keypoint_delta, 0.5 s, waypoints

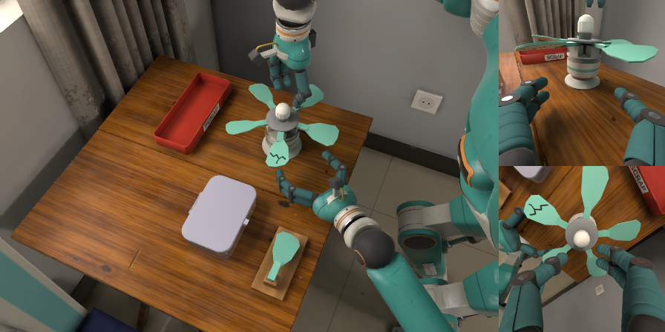R 54 646 626, 0 100 -1, -44 1 90, 42, tips 0 -30 146, 12 29 146, -12 29 146. L 85 781 530, -47 14 87, 88 0 47, 100, tips 0 59 145, 12 -58 147, -12 -58 147. Base. Camera 1451, -4 82 57, 100 4 0

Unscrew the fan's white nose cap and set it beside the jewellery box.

R485512492477501490523501511t500500500i500500500m500500500 L479501543504500502496500498t500500501i500500500m500500500 B500500500
